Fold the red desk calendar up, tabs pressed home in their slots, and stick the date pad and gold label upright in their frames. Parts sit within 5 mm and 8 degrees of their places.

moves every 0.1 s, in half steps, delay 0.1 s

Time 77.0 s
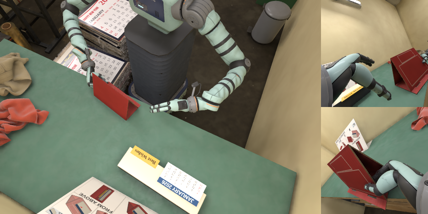C564 R439714381590519460456529415000t517521604i516530600m504530600e385696488 L504692344425565514563563546081t513511603i517411604m503411605e596697401

Rt500519494i499493496m501494495 Lt500492501i500508501m500509500
Rt500515496i499495497m501495496 Lt500488501i500511501m500513500
Rt500513497i499497498m501496497 Lt500488500i500511500m500512500
Rt500511498i500498499 Lt500489500i500510500m500512500
Rt500509498i500499499m500497498 Lt499488500i500510500m500512500
Rt500508498m500498498 Lt500487500i500511500m500512500
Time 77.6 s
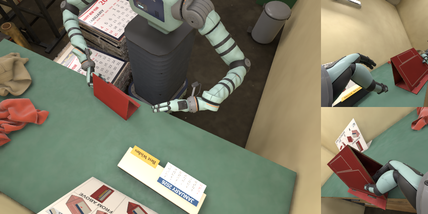C564 R439714381590519460456529415000t517520604i516530600m505530600e384696488 L504692344425565514563563546057t513496604i517426606m503426605e596697401

Ri500499500m500498499 Lt500488500i500511500m500512500
Rt499507499i500501501m500499499 Lt500490500i500512500m500512500
Lt500490500i500512500m500510500
Rt499506499 Lt500492500i500507500m500505500
Lt500496500i500504500m500503500
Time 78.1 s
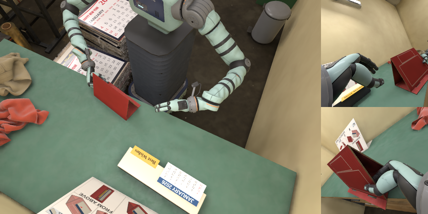C564 R439714381590519460456529415000t516519604i516531601m504531601e384696488 L504692344425565514563563546023t513479605i517444606m503445605e596697401

Lt500500499i500502500m500501500
Rm500499499 Lt500496498i500504498m500503499
R499496502502500501500 Lt500498500i500500499m500501500
R496492499508500494500
R494488494517500486500
R494488494522500484500t500505499 Lm500499500
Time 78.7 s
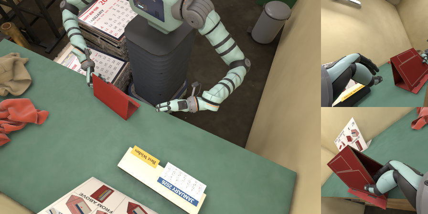C564 R438714380590519460456532416000t516520604i516531601m504531601e384695487 L504692344425565514563563546013t513473604i517448605m503448605e596697401

R494488494522502484500
R492486493522502484500
R492488493522502484500
R492490493521502485500
R492490493521504485500
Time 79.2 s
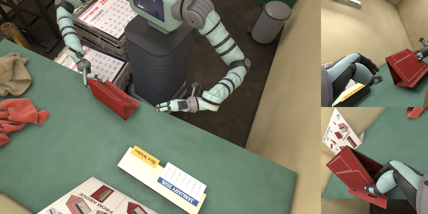C564 R436711378592512463463555426000t516519604i516531601m504531601e381688482 L504692344425565514563563546014t513474605i517448605m503447605e596697402

R490488491521504485500
R488490490522504484500
R487490488522506484500t499502499i501502501m500501501
R485490487521506485500
R486492485521504485500
